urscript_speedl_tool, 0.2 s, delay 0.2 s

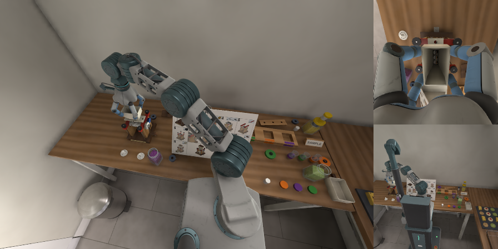R -296 540 469, -13 99 3, 80 9 59, 79, tips 0 -49 157, 49 0 157, 0 49 157, -49 0 157. Base. Head 10 55. Camera 767, 0 82 57, 100 0 0

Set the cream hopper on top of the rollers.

speedl(in_tool([0.000, 0.000, 0.000, 0.00, 0.00, 0.00]), a=5)
rq_move(153)
set_thumb([0.000, 0.000, 0.000])
set_index([0.000, 0.000, 0.000])
set_middle([0.000, 0.000, 0.000])
set_ring([0.000, 0.000, 0.000])
set_base([0.000, 0.000, 0.00])
set_head([0.00, 0.00])
